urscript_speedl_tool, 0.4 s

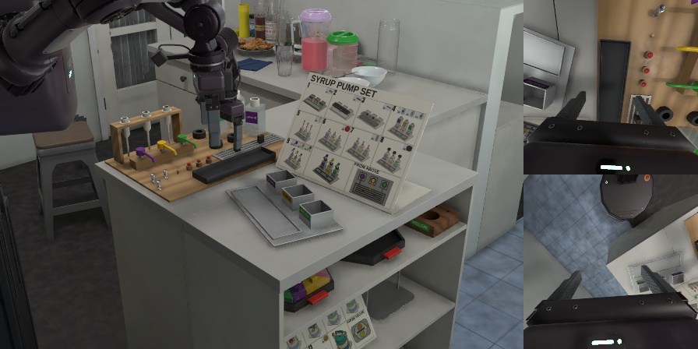R -106 434 1120, 0 100 0, -21 0 98, 110. L -110 676 1653, 0 100 0, -65 0 76, 90. Base. Camera 783, -1 43 90, 100 1 0

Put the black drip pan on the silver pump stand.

speedl(in_tool([0.000, 0.000, 0.000, 0.00, 0.00, 0.00]), a=5) # right
rq_move(0) # right
speedl(in_tool([-0.008, 0.008, 0.025, -0.01, 0.01, -0.06]), a=5) # left
rq_move(46) # left
set_base([0.000, 0.000, 0.000])
